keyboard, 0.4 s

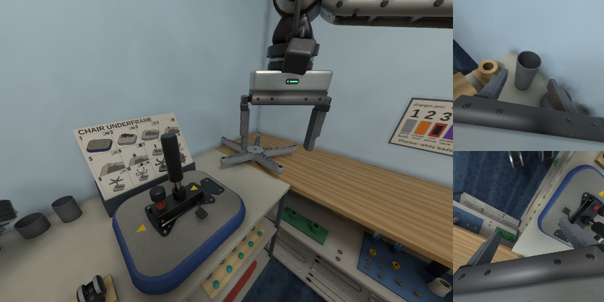R 95 117 261, 0 100 0, -100 0 3, 110. L -747 412 286, -85 50 14, 17 0 99, 75. Base. Head 2 27. Camera 548, 0 46 89, 100 0 0

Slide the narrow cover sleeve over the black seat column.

L> a15 f4 w1
